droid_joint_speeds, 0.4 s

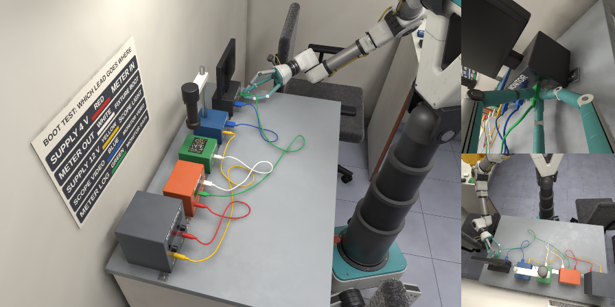R joints -40 39 7 83 -10 40 -140, 387 -482 836, 91 33 -23, -22 -9 -97, 1, tips 0 -11 196, 3 3 199, -3 3 199. Torso joints 470. Base. Camera 624 592 1635, -12 -69 -71, -99 16 0

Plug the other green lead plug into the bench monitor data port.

[0.02, 0.00, -0.01, -0.02, 0.01, 0.01, 0.03, 0.58, 0.000, 0.000, 0.000, 0.000, 0.000, 0.000, 0.000, 0.000, 0.000, 0.001, 0.000, 0.000, 0.000]
